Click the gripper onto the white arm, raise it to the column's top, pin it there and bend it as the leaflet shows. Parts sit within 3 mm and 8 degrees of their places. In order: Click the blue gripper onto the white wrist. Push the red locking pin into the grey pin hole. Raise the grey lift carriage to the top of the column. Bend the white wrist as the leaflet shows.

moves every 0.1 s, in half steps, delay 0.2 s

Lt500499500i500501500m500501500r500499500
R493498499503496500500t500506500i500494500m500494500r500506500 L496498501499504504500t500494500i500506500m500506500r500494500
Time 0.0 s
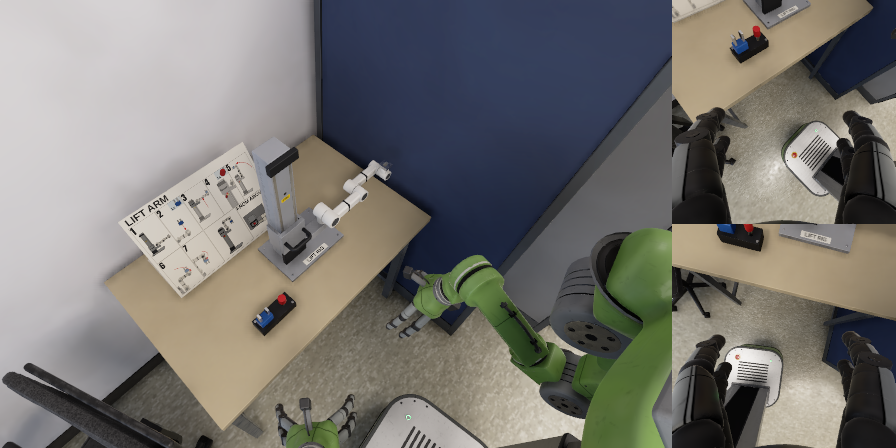C556 R549715339470593520548496588126t518426647i518574647m482574647r482426647e621698291 L495715279502583556599490511126t518574647i518426647m482426647r482574647e553707221

R483498497507488501500t500512500i500489500m500489500r500511500 L489496503500510511500t500488500i500512500m500512500r500488500
R465494499516474501500t500511500i500489500m500489500r500511500 L475492509499522524500t500489500i500512500m500512500r500488500
R443488500527458501500t500509499i500490499m500490499r500510499 L460488511497534537500t500491500i500511500m500511500r500489500
R426482503537444500500t500506500i500489500m500489500r500511500 L443480512493546550500t500494500i500511500m500511500r500489500
R417478507545436497500t500505500i500489500m500489500r500511500 L432474509490554558500t500495500i500511500m500511500r500489500
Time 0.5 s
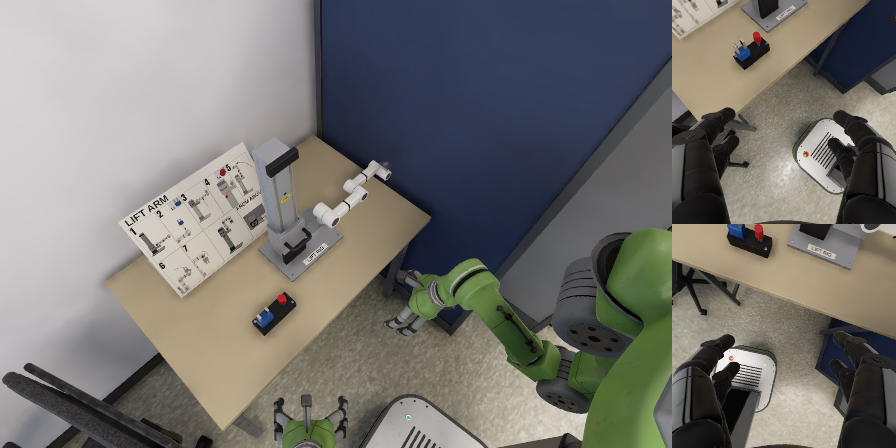C556 R543714339467591523536489593108t518438647i518562647m482562647r482438647e621699293 L491714280498583556600502500107t518562647i518439647m482439647r482561647e551707222

R417472516552434496500t500505500i500488500m500488500r500512500 L425468504486558562500t500495500i500511500m500511500r500489500
R421466523557436494500t500507500i500489500m500489500r500511500 L422464499483560565500t500493500i500511500m500511500r500489500
R429462529559438491500t500508500i500489500m500489500r500511500 L424460492479560564500t500492500i500511500m500511500r500489500
R436458530561442490500t500508500i500488500m500488500r500512500 L425456485475558562500t500491500i500510500m500510500r500490500
R445454536564446487500t500509500i500488500m500488500r500512500 L424452478472558562500t500491500i500505500m500505500r500495500
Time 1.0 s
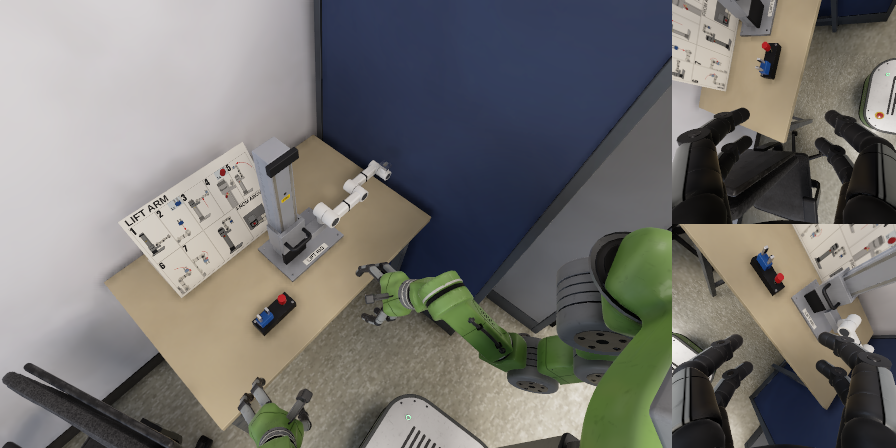C556 R524708343455581537487453587084t518447647i518547647m482547647r482453647e609706302 L474708282483584552578544456084t518553647i518453647m482453647r482547647e539705227

R449450540566448484500t500509500i500495500m500495500r500505500 L422450471469558560500t500491500i500503500m500503500r500497500
R456448544569452481500t500509500i500496500m500496500r500504500e467512507 L421446463465558558500t500497500i500501500m500501500r500499500
R462446547571456480500t500510500e472510506 L422442459462558558500t500494499i500515497m500515497r500485497
R468442550571460477500t500509499i500484497m500484497r500516497e476506507 L422440454459556555500t500498500i500501500m500501500r500499500
R473438550573464474500t500502500i500499500m500499500r500501500e480502506 L423438447455554554500t500492499i500507499m500507499r500493499
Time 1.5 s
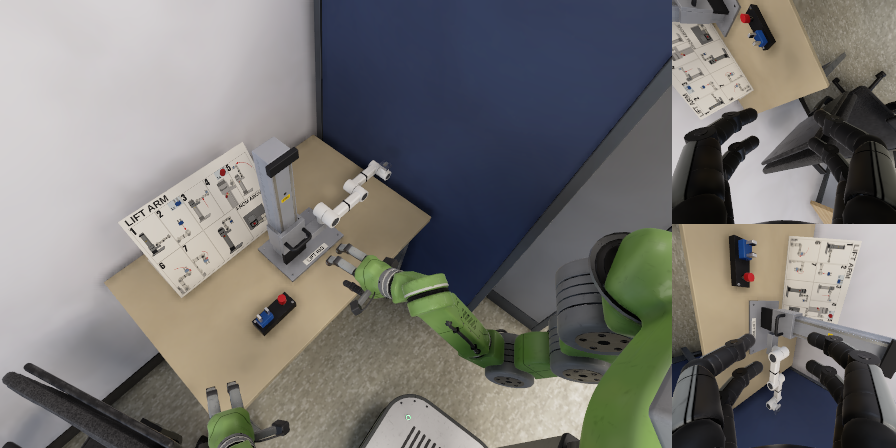C556 R508696353443562553446422532058t518460647i518534647m482534647r482466647e599710305 L453696276464582545515553416062t518540647i518462647m482462647r482538647e527699230

R479436550575468473500t500505499i500495499m500495499r500505499e483502506 L432440446455550548500t500499500i500493501m500493501r500507501
R483436551576472471500t500500501i500506501m500506501r500494501e484502507 L442446451461542540500
R489434554575476470500e486502509 L457458461470530530500
R495432554576480469500e487502510 L474474475480518520500
R499434550572484470500e489500509 L490488487490508510500
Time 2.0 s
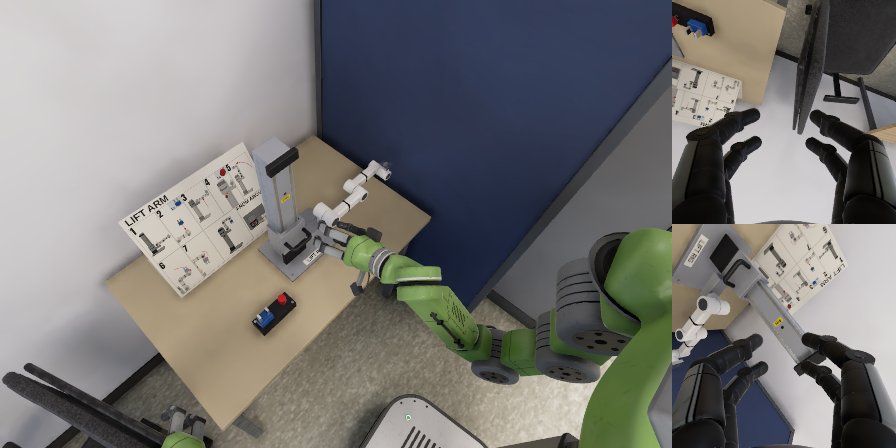C556 R500678368435535568427446458044t518469647i518529646m482529646r482471646e593711307 L431679261447577536454509412056t518536646i518464647m482464647r482536647e515690231

R503442545565488471500t500500499i500501500m500501500r500499500e492500509 L499494496496504504500
R506454534549494479500r500499500e494500506
R507470521532498487500e497500503
R504484510518498493500e499500501
Re500500500
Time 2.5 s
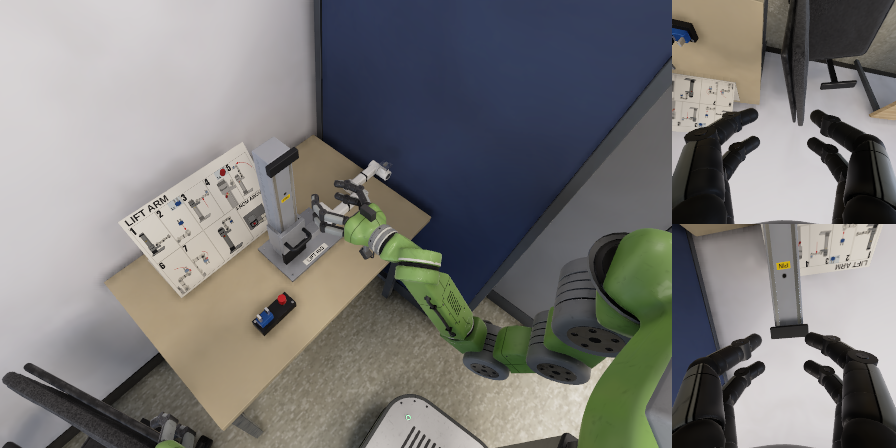C556 R499663379433513573426495433048t518468646i518532647m482532647r482468647e590711310 L429677259444576534447500415058t518537646i518463647m482463647r482537647e513688230

hold
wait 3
R504498499 L504498499
R506498500 L504496499
hold
hold
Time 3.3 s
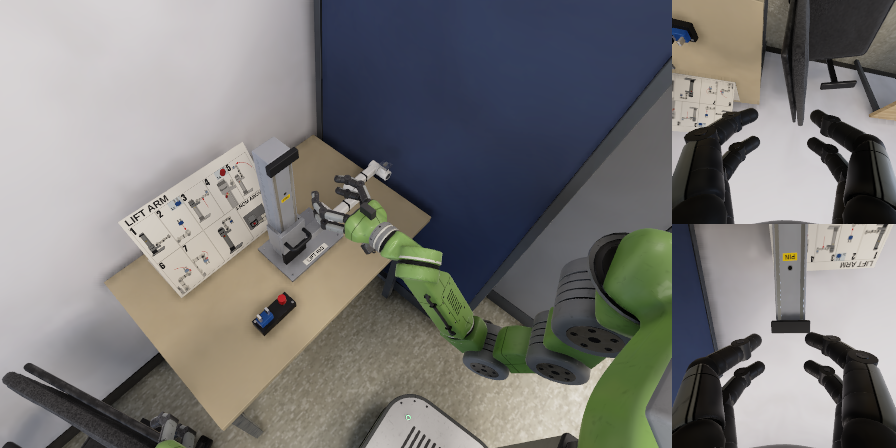C556 R499662380432510573427500432048t518468646i518532647m482532647r482468647e590711310 L429677259444576534447500415058t518537646i518463647m482463647r482537647e513688230

hold
B500496498
B502487493
B503474486
R509502508 B505461479
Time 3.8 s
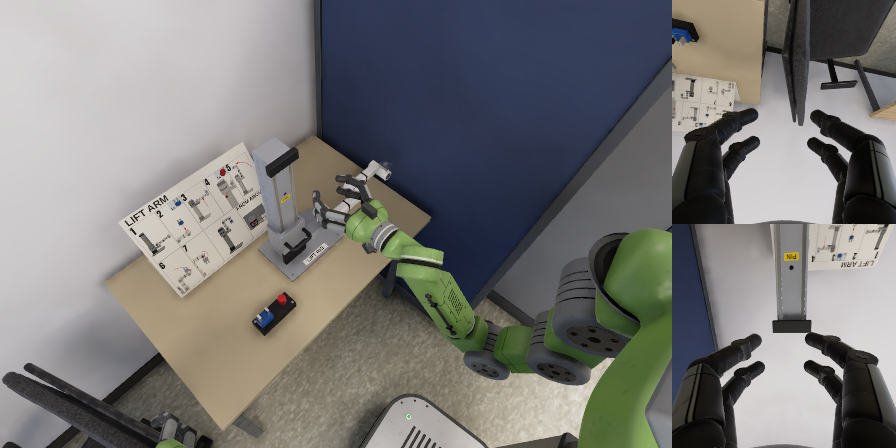C556 R500662380433510573426500432048t518468646i518532647m482532647r482468647e590711310 L429677260445576535447500415058t518537646i518463647m482463647r482537647e513688231

B506451473
B506444469
B506439467
B506438467
B506440467
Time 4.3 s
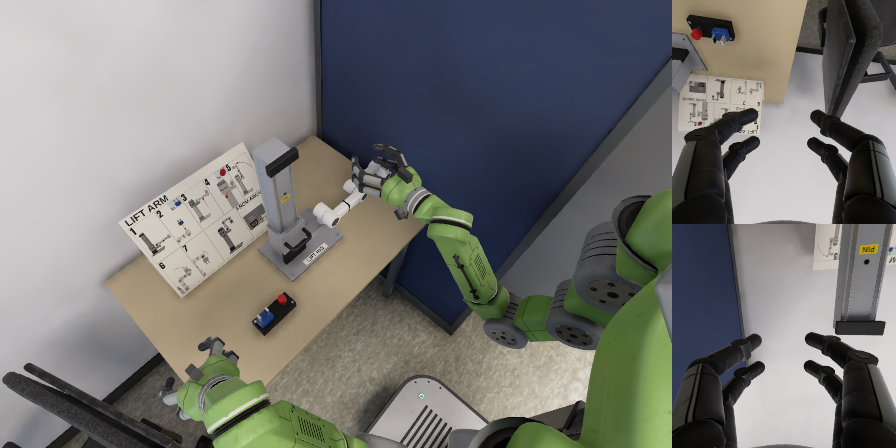C556 R525662409440511579421500439048t518468646i518532647m482532647r482468647e606711327 L443677295448576539440500420058t518537646i518463647m482463647r482537647e523688254

B506447470
B505455475
B504466481
B503478488
hold
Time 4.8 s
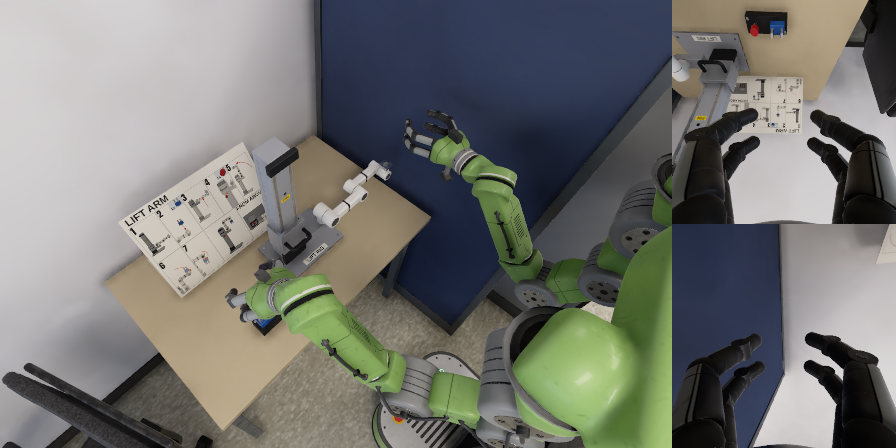C556 R557662438448510585415500448048t518468646i518532647m482532647r482468647e630711349 L464677334452576544432500427058t518537646i518463647m482463647r482537647e539688286

hold
hold
hold
hold
hold
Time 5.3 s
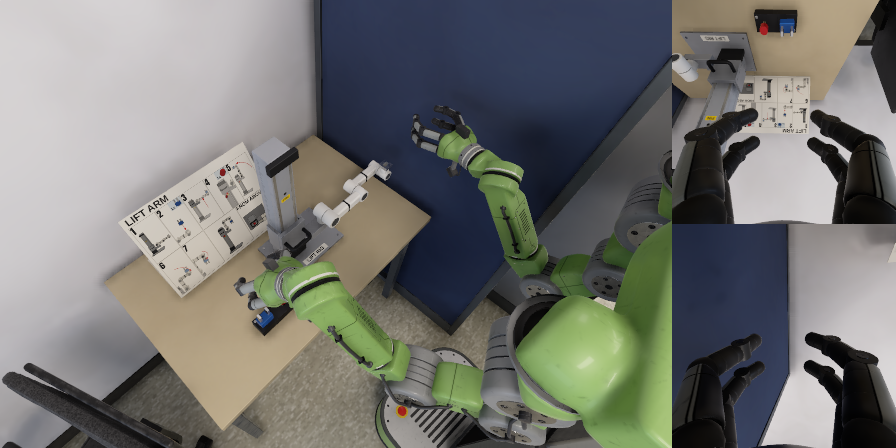C556 R560662440449510586414500449048t518468646i518532647m482532647r482468647e634711353 L466677337453576545431500428058t518537646i518463647m482463647r482537647e542688292

hold
hold
hold
hold
R501502498 L501502498
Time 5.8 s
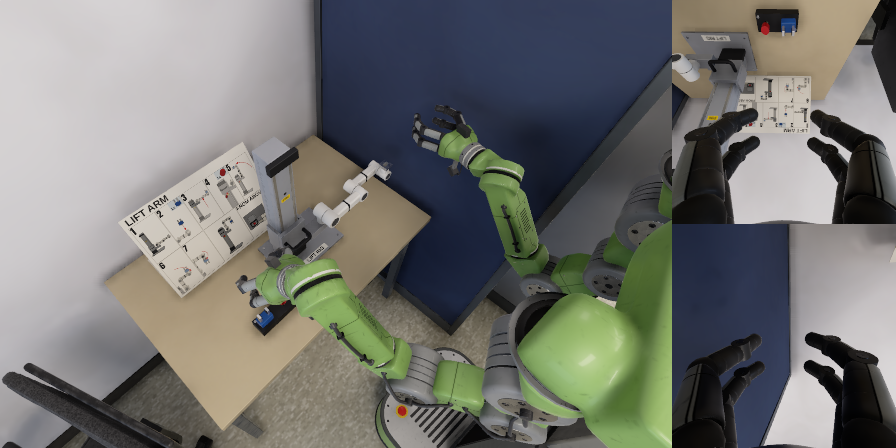C556 R561662441449510586414500449048t518468646i518532647m482532647r482468647e634711353 L467677338453576545431500428058t518537646i518463647m482463647r482537647e542688292

R503508499e500510500 L503508499e500510500
R504518500e499520502 L504516500e499520502
R503528499e496530502 L503526499e497530501
R503536499e499538502 L503536499e499538502
R501546498e501544498 L501546498e503544499
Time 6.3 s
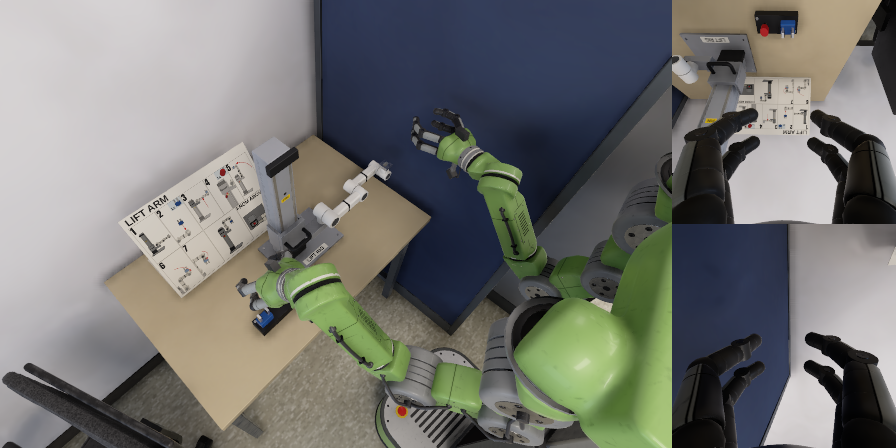C556 R561665441449510586414500449048t518468646i518532647m482532647r482468647e634713353 L466680338453576545431500428058t518537646i518463647m482463647r482537647e542690292

R501552498e505546496 L501552498e504550498
R503554499e506546494 L501554498e503550499
R503546499e501546498 L503548499e500548500
R503542499e499544502 L503542499e499544502
R503540499e499544502 L503540499e499544502
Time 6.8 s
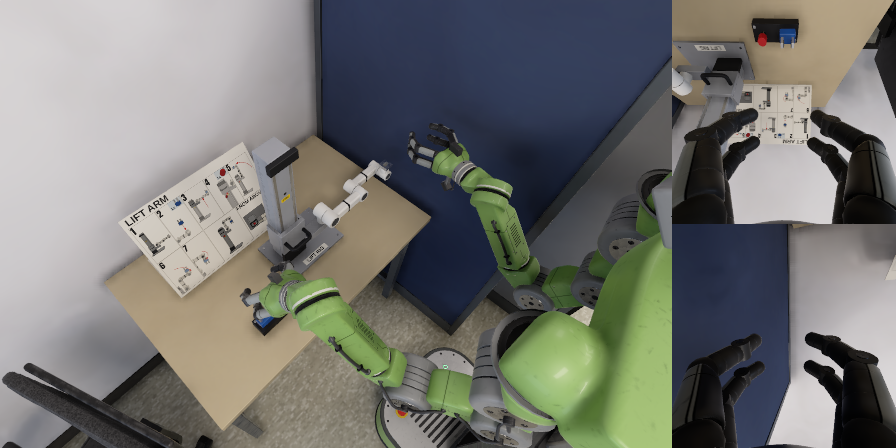C556 R561676441449510586414500449048t518468646i518532647m482532647r482468647e635724353 L466691338453576545431500428058t518537646i518463647m482463647r482537647e543702291

R503542499e500544500 L503542499e500544500
R501544498e500544500 L503544499e500544500
R501542498e499544502 L503542499e500544500
R503542499e499544502 L503542499e500544500
R503540499e499544502 L503540499e497542501
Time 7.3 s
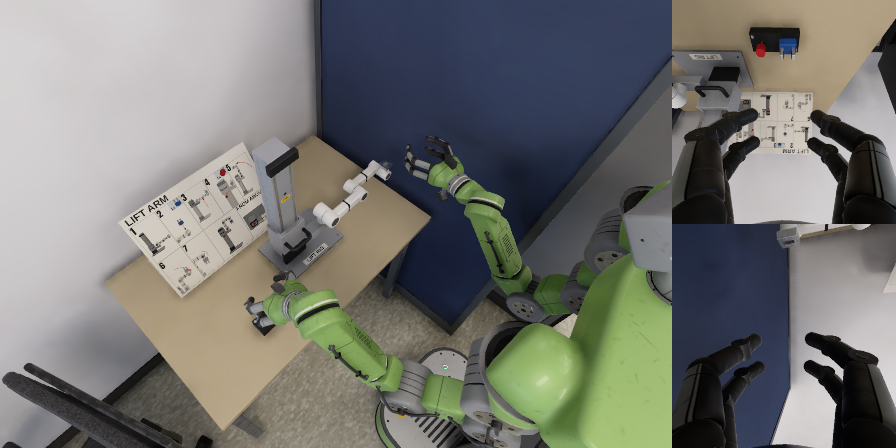C556 R561689441449510586414500449048t518468646i518532647m482532647r482468647e635735352 L466704338453576545431500428058t518537646i518463647m482463647r482537647e543714291

R503542499e500544500 L503542499e499544502
R501542498e500544500 L501542498e500544500
R501542498e499544502 L501540498e500542500
R501542498e499544502 L501540498e499542502
R503540499e499544502 L503542499e499544502
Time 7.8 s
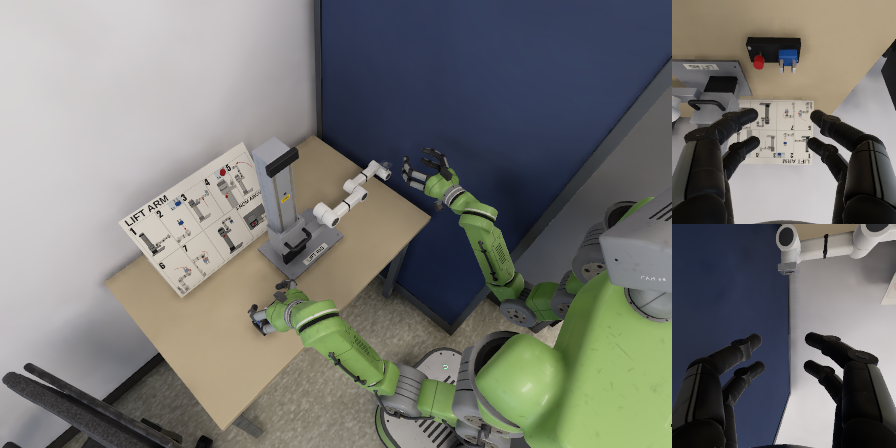C556 R561699441449510586414500449048t518468646i518532647m482532647r482468647e635747353 L466714338453576545431500428058t518537646i518463647m482463647r482537647e543725291

R503544499e500544500 L503544499e500546500
R503544499e500544500 L503544499e500544500
R503544499e500544500 L501542498e500544500
R503542499e499544502 L501542498e499544502
R501542498e499544502 L503542499e499544502
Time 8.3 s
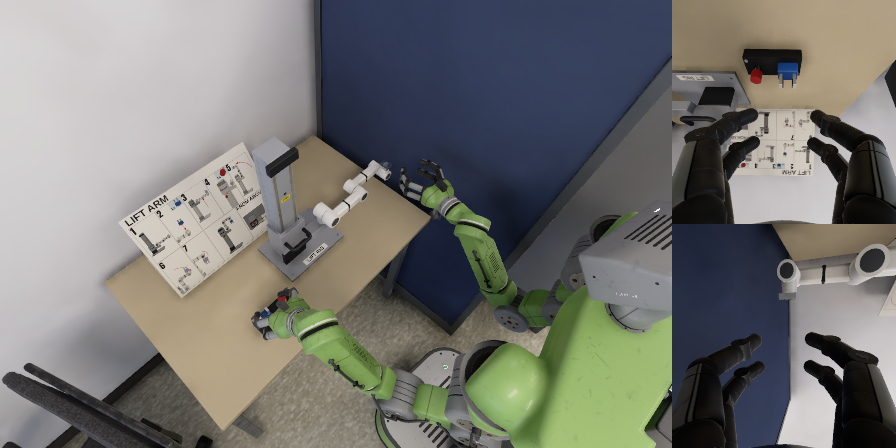C556 R561711441449510586414500449048t518468646i518532647m482532647r482468647e635758353 L466726338453576545431500428058t518537646i518463647m482463647r482537647e543737291

R501540498e497544501 L503540499e499542502
R501536498e495542504 L503536499e497538501
R503528499e491538506 L501528498e493532503
R503516499e494524506 L500516500e494522501
R503506499e499510502 L500506500
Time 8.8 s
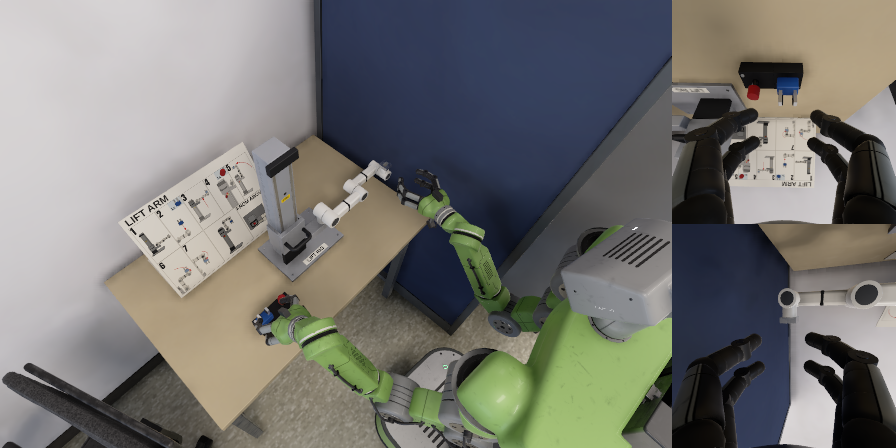C556 R561723441449510586414500449048t518468646i518532647m482532647r482468647e635770353 L466738338453576545431500428058t518537646i518463647m482463647r482537647e543748291

L503500499
hold
hold
hold
hold
hold
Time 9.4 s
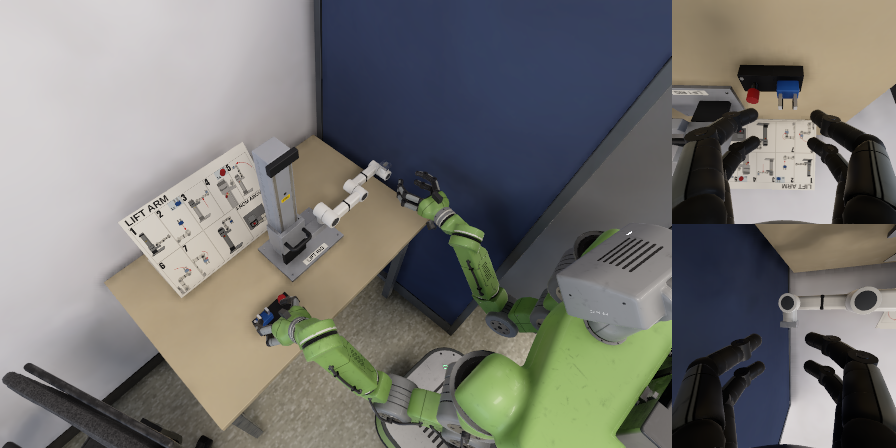C556 R561724441449510586414500449048t518468646i518532647m482532647r482468647e634773353 L466739338453576545431500428058t518537646i518463647m482463647r482537647e542751292

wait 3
L491516506
L479538515500498500500
L467562526
L459574531500496500500
L461570532
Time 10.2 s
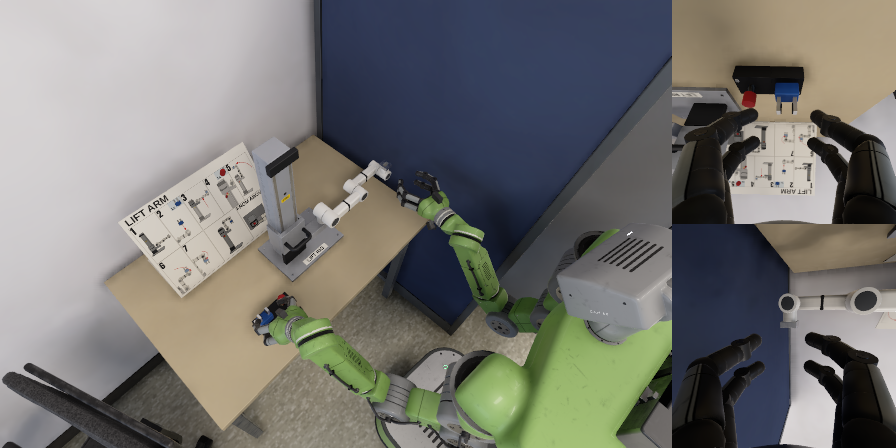C556 R561724441449510586414500449048t518468646i518532647m482532647r482468647e634773353 L464743339453576545431500428058t518537646i518463647m482463647r482537647e542752292

L468558527501498503500
L477544521501498503500
L482532517t500497500i500503500m500503500r500497500
L488520511t500492500i500508500m500508500r500492500
L493512507t500488500i500512500m500512500r500488500
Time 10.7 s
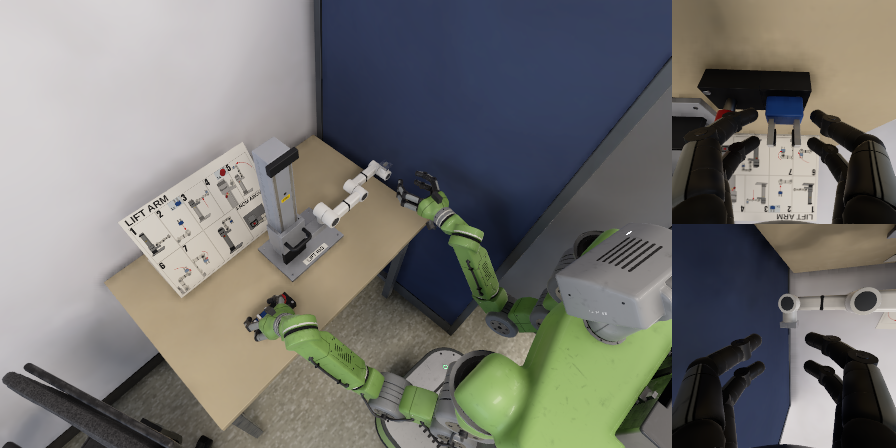C556 R561724441449510586414500449048t518468646i518532647m482532647r482468647e634773353 L455759347452576544433500426058t518537646i518463647m482463647r482537647e541758294

Lt500488500i500512500m500512500r500488500
Lt500489500i500512500m500512500r500488500
Lt500488496i500519494m500516495r500484495
Lt500475489i500537483m500531485r500469485
Lt500466482i500549471m500538475r500462475
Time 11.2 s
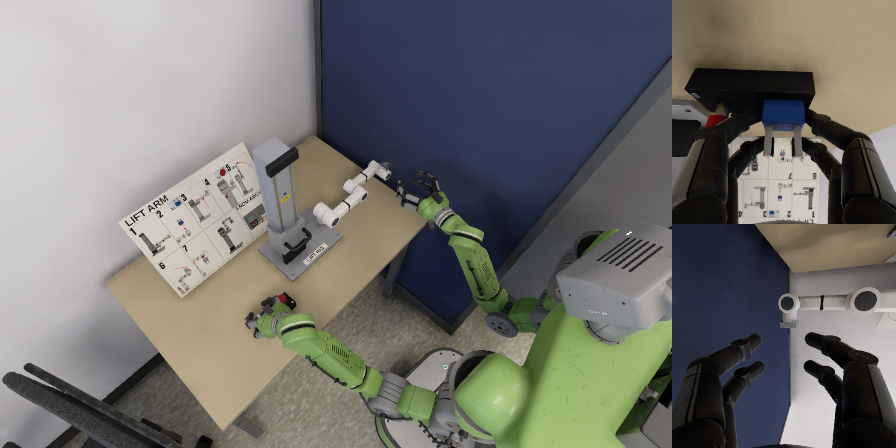C556 R561724441449510586414500449048t518468646i518532647m482532647r482468647e634773353 L453762348451576544433500426039t518527648i518471648m482478647r482522647e540759295

Lm500527482r500473482
Lt500462481i500552470m500526484r500474484
Lm500525485r500475485
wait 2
L503490499
L503480499
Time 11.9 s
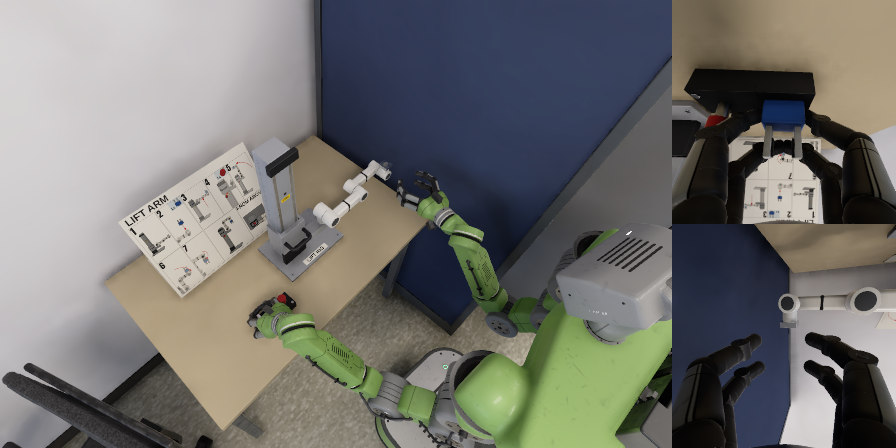C556 R561724441449510586414500449048t518468646i518532647m482532647r482468647e634773353 L453762349451576544433500426037t518525646i518473647m482495639r482505639e540759295

L503462499
L502448501
L508442505
L517444514
R499502502 L532448528
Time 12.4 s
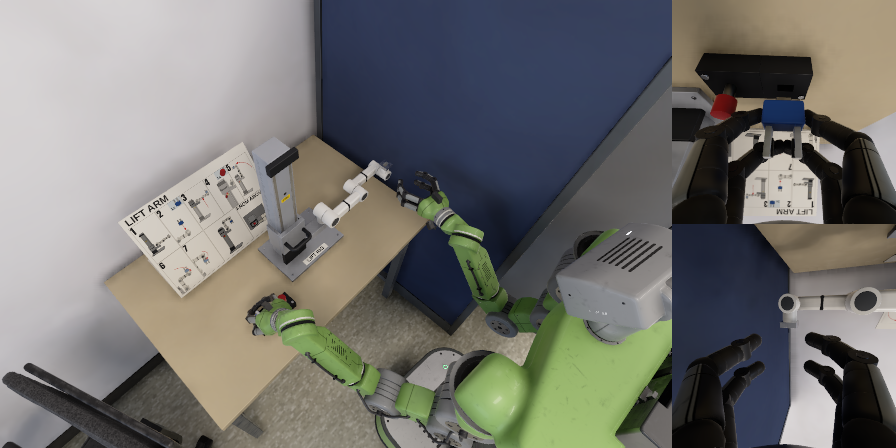C556 R561724441449510586414500449048t518468646i518532647m482532647r482468647e634773353 L453754349451575544433500426037t518525646i518473647m482495640r482505639e538756296

R497506505 L546452544
R492514512 L562452559t500463482i500551471
R488522519 L573448571
R482530524 L580446580502502501500
R478536531 L582446583
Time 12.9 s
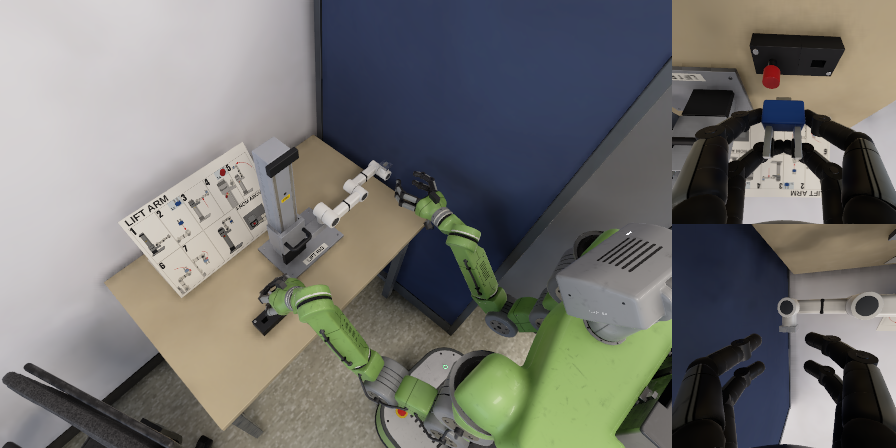C556 R560726442449510586414500449048t518468646i518532647m482532647r482468647e634773354 L462743357451576544433500426037t518525646i518473647m482495640r482505640e538751301

R477538533 L581448585
R475536532 L579450584
R475530532 L578454586
R477524533500498500500 L576458585
R479516532 L575462586
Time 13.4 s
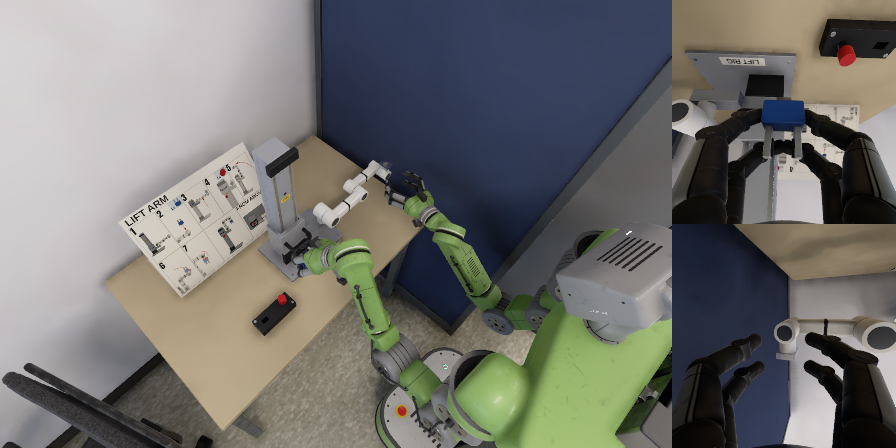C556 R553736451449510586414500449048t518468646i518532647m482532647r482468647e633773355 L484728381451575544433499426037t518525646i518473647m482495640r482505640e543743314

R482508529t500502500i500497500m500497500r500503500 L574464588
R485504524t500508500i500492500m500492500r500508500e490498512 L573466590e531458555
R490502520t500511500i500488500m500488500r500512500e485498516 L572468589502502501500
R492500512t500511500i500488500m500488500r500512500 L572472589
R497498505t500502500i500498500m500498500r500502500 L569476592
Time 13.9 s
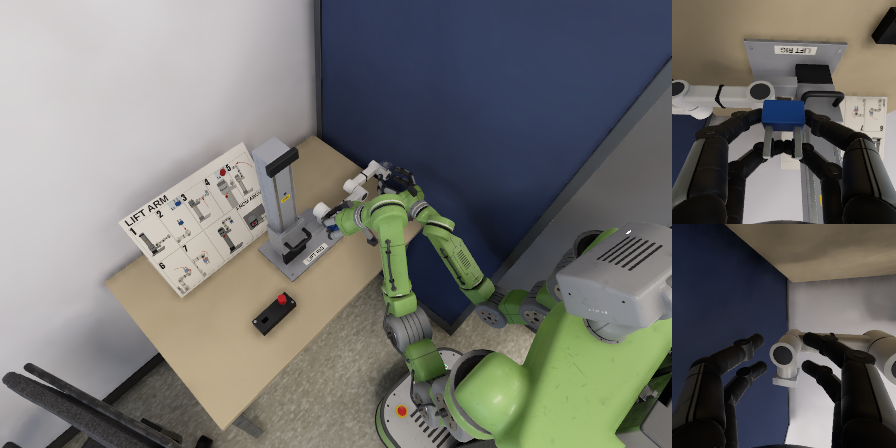C556 R548739459449510585414500448038t518473646i518527647m482527647r482473647e628772360 L504719405451575544433499426037t518525646i518473647m482495640r482505640e550732329

R499498502t500507498i500488496m500487496r500512496 L567478593
Rt500518492i500473487m500471487r500527487 L567482593
Rt500529485i500460475m500457474r500540475 L565484594
Rt500524486i500468478m500456472r500540473 L564486596504502500500
Rt500512493i500481488m500464480r500534481 L563490598
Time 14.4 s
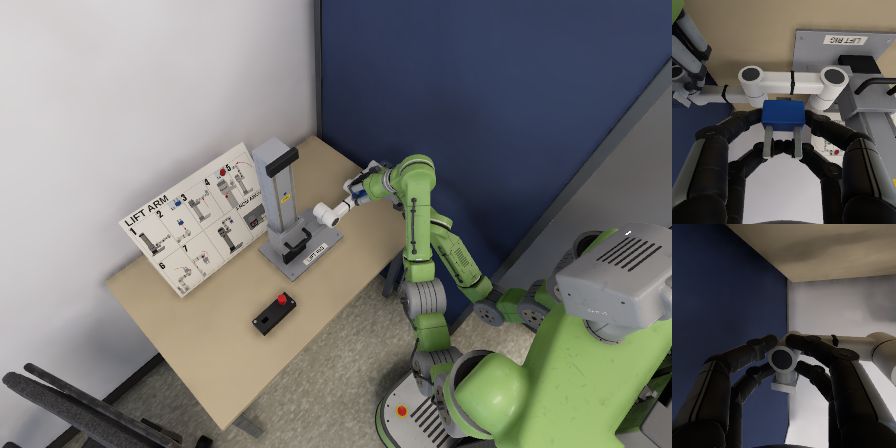C556 R547739460449510585414500448007t518486644i518510643m482520646r482483645e627772361 L520714426451575544433499426037t518525646i518473647m482495640r482505640e559721345

Rt499509495i500484491m500467483r500531483 L562494597
Rt499508496i500485492m500468484r500530484 L558496592
Ri500485492m500469485r500529485 L550498585
Rt499508496i500486492 L538502570
Rt499507496m500470485r500528486 L529506552
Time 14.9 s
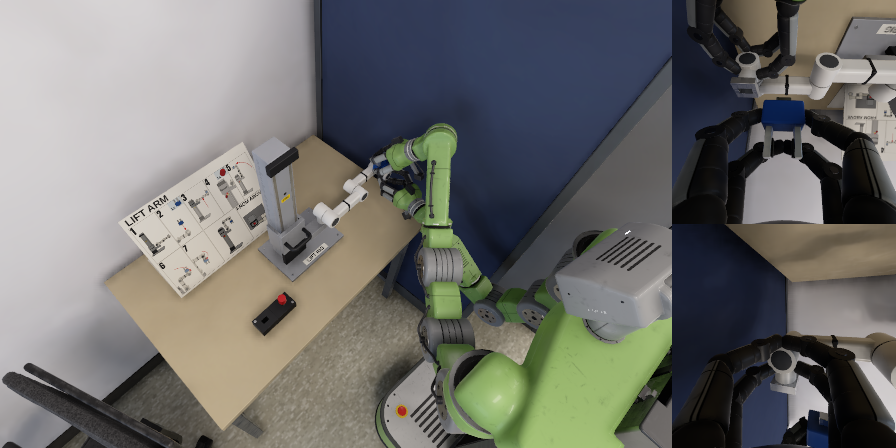C556 R546739460448510585415500448000t519493641i518504640m482518645r482484645e627772361 L537712454451575544433499426037t518525646i518473647m482495640r482505640e568707359

Ri500487493m500471486r500527486 L515512529
Rt499506496 L507516512
Rr500526487 L501516503
Rt500506497m500472487 L500510500
Rt500507497m500471486r500527486 L499504497
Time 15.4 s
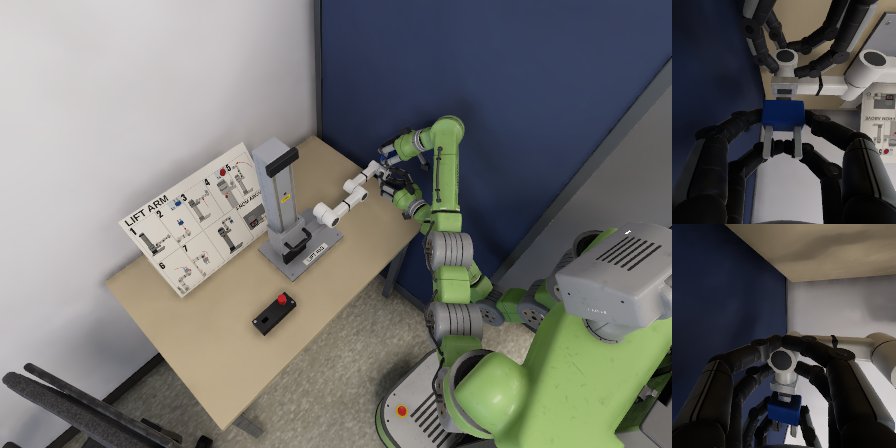C556 R546739460448510585415500448000t519492641i518504640m482518645r482483645e627772361 L543715464451574545432500426037t518525646i518473647m482495640r482505640e572697364

Rt499508496i500486492m500470485r500528485
L499498497
Rt499507496i500487493m500471486r500527486
Rt499506496
Rm500472487r500526487
Rt499506497i500488494
Ri500487493m500471486r500527487
Rt500507496i500486492m500470485r500528485
hold
L500498496
Ri500487493m500471486r500527487
Rr500527486
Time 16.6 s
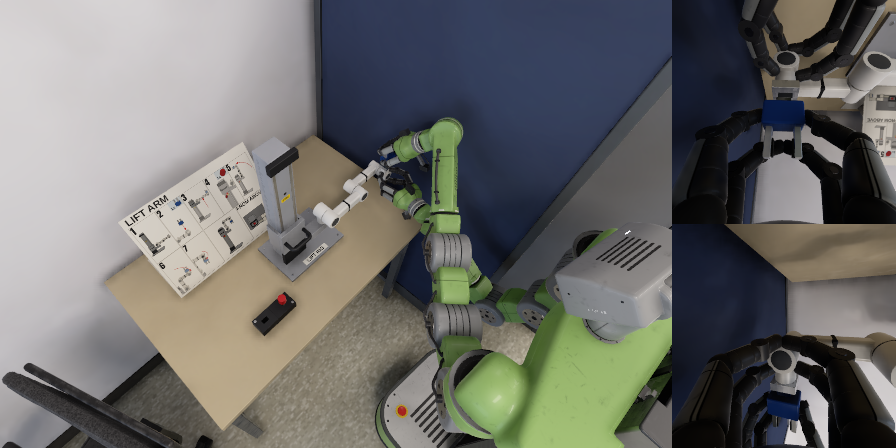C556 R546739460448510585415500448000t519492641i518504640m482518645r482483645e627772361 L543716464451574546432500427037t518525646i518473647m482495640r482505640e572698364

L500498496
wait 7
L499498497499500502500
L499500497
L499502497
L501504498499500502500
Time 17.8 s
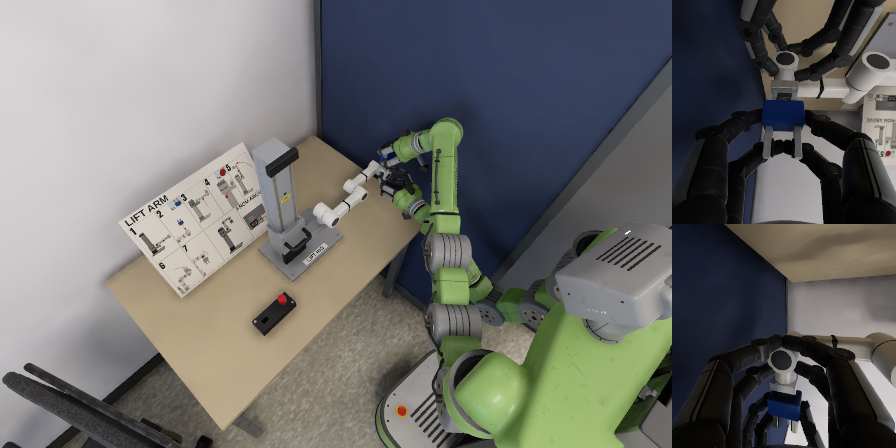C556 R546739460448510585415500448000t519492641i518505640m482518645r482483645e627772361 L543716464451574545432500427037t518525646i518473647m482495640r482505640e572698364

L498506499
L501508498
L500508496
L502504497
L499502497
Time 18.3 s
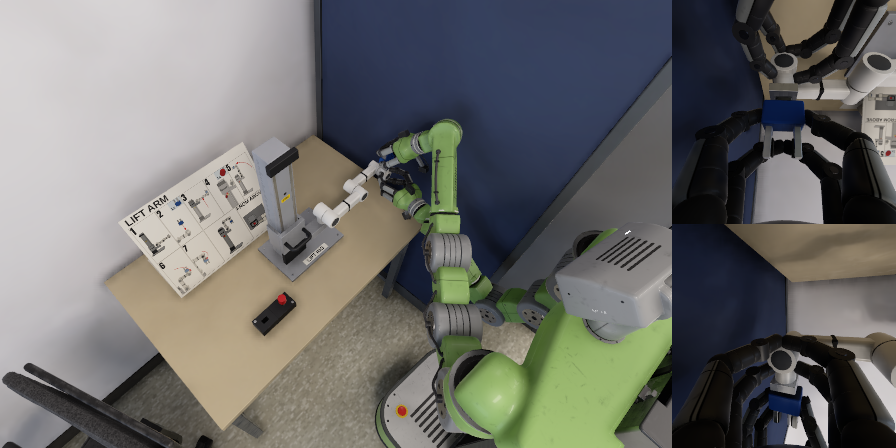C556 R546739460448510585415500448000t519492641i518505640m482518645r482483645e627772361 L542718464450574545432498427037t518525646i518473647m482495640r482505640e572699364

hold
hold
hold
R504496500 L502500497
R504494500 L502506497
R504492500 L500512496
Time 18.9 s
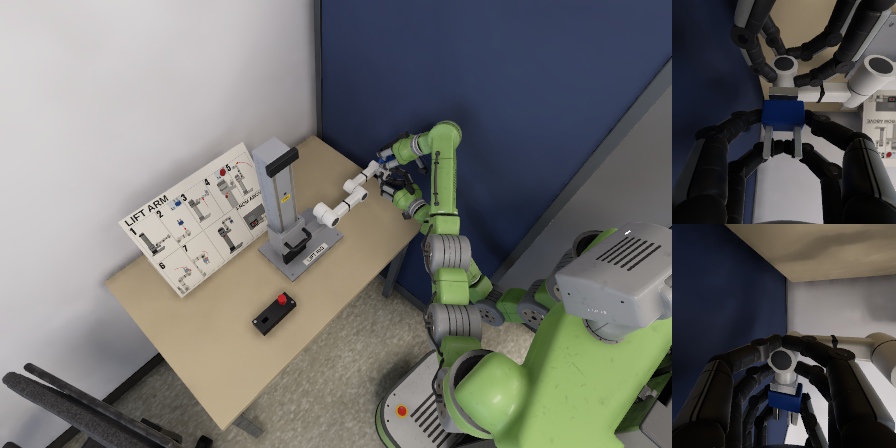C556 R546739460448510585415500448000t519492641i518505640m482518645r482483645e627772361 L542719464450574545432498427037t518525646i518473647m482495640r482505640e572700364

R504488500 L500516496
R504486500 L500524496
R504482500 L499530497t500464483i500551470
R504480500t499506497 L499532497
R504478500i500486492 L499534497t501463482i500551471
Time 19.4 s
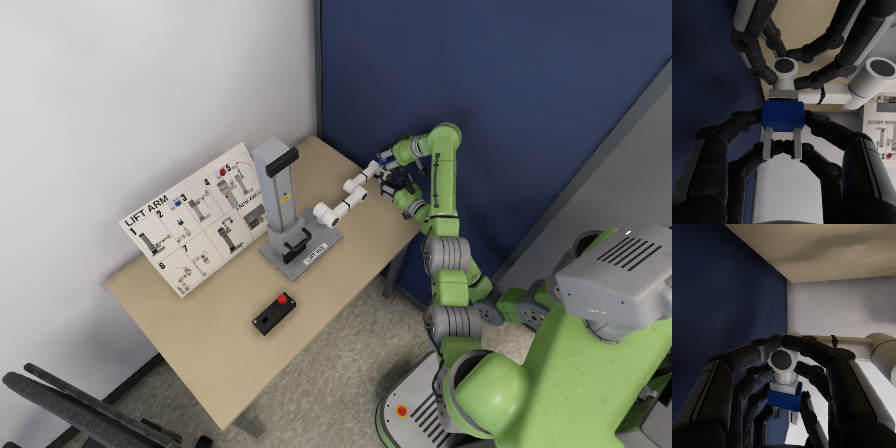C556 R546739460448511585415500448000t519493641i518505640m482518645r482483645e627772362 L542720464450574546432499427037t518525646i518472647m482495640r482505640e572702364

hold
L500530496
R504480500 L500522496
R504484500i500487493m500472486r500527487 L500512496
R504488500 L500500496
